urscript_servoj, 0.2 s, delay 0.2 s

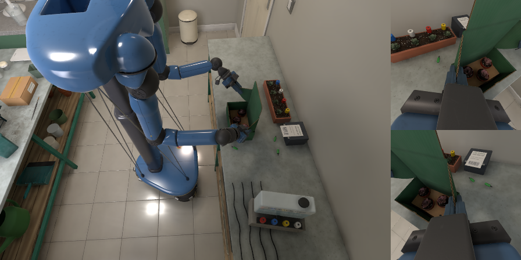R joints 7 -10 109 38 -57 -48, 524 -152 164, 69 44 -57, 54 -84 0, 6. L joints 4 -8 106 39 -58 -49, 534 128 165, 66 -49 -57, -59 -81 0, 7. Torso joints 801. Base. Camera 250 -732 1161, -1 52 -85, 100 -5 -4
servoj([0.1200, -0.1741, 1.8965, 0.6642, -1.0031, -0.8433]) # right
rq_move(238) # right
servoj([0.0670, -0.1318, 1.8570, 0.6740, -1.0118, -0.8511]) # left
rq_move(237) # left
set_torso([0.801])
set_base([0.000, 0.000, 0.0000])

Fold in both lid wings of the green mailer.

servoj([-0.1321, -0.2621, 1.9617, 0.1578, -0.7418, -0.1969]) # right
rq_move(245) # right
servoj([-0.1688, -0.2262, 1.9326, 0.1948, -0.7527, -0.2354]) # left
rq_move(244) # left
set_base([0.000, 0.000, 0.0002])
